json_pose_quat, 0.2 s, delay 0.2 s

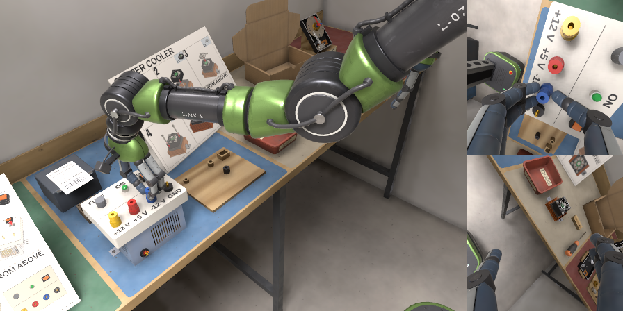R 491 -79 217, 57 14 -81, 80 -30 51, 126, tips 0 -75 146, 12 74 147, -12 74 147. L 581 576 146, -20 -9 -97, 89 40 -22, 18, tips 0 19 145, 12 -16 146, -12 -17 146. Base. Camera -30 727 703, 66 -41 -63, -57 -82 -7
{"right": {"position": [0.491, -0.079, 0.217], "rotation": [0.122, 0.755, 0.578, 0.284], "gripper": 0.126, "thumb": [0.000, -0.075, 0.146], "index": [0.012, 0.074, 0.147], "middle": [-0.012, 0.074, 0.147]}, "left": {"position": [0.581, 0.576, 0.146], "rotation": [0.062, -0.541, -0.833, 0.093], "gripper": 0.018, "thumb": [0.000, 0.019, 0.145], "index": [0.012, -0.016, 0.146], "middle": [-0.012, -0.017, 0.146]}, "base": [0.000, 0.000, 0.000]}

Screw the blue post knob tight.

{"left": {"rotation": [0.063, -0.548, -0.829, 0.094], "gripper": 0.010, "thumb": [0.000, 0.014, 0.145], "index": [0.012, -0.014, 0.146], "middle": [-0.012, -0.013, 0.147]}}
